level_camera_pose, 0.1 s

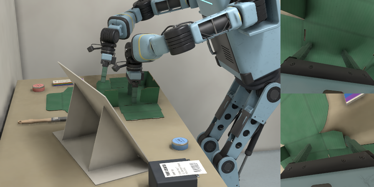R -183 631 2009, -17 95 -26, -7 25 97, 110. L -46 656 1837, -9 100 -2, -18 0 98, 99. Base. Camera 671, 0 33 94, 100 1 0
R454658752483595474493525597110 L488664709491600498482500598099 B500500500

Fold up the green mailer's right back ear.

R455652749499596471486529595109 L489667709491600498482500598100
